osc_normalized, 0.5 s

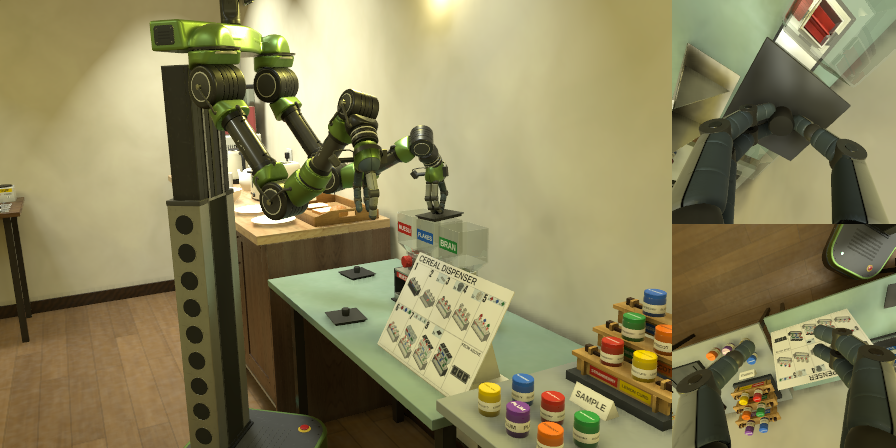R 563 -471 1220, 0 1 -100, -45 89 1, 65, tips 0 -41 145, 12 40 146, -12 40 146. L 647 156 1099, 10 -2 -99, 33 95 1, 17, tips 0 16 145, 12 -18 146, -12 -17 146. Base. Camera 886 -1807 1494, -28 94 -22, 96 28 -4

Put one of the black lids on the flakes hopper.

[0.000, 0.000, 0.000, 0.000, 0.000, 0.000, -0.03, 0.000, 0.000, 0.000, 0.000, 0.000, 0.000, 0.000, 0.000, 0.000, 0.016, -0.002, -0.058, 0.011, 0.128, 0.000, 0.97, 0.000, 0.000, 0.000, 0.000, 0.000, 0.000, 0.000, 0.000, 0.000, 0.000, 0.000, 0.000]
